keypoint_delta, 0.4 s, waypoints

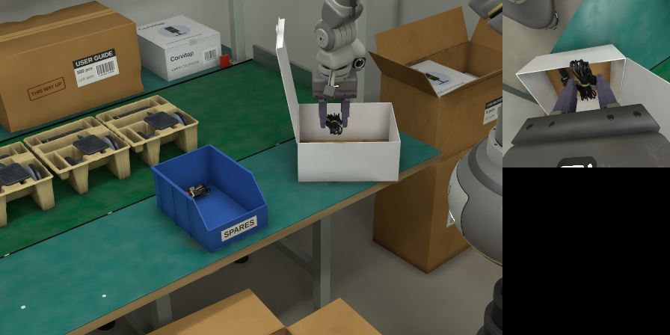R 150 762 1456, 1 99 13, -100 0 3, 38. Camera 916, -3 52 86, 100 5 0

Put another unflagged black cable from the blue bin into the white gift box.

R512509564490500499510499502
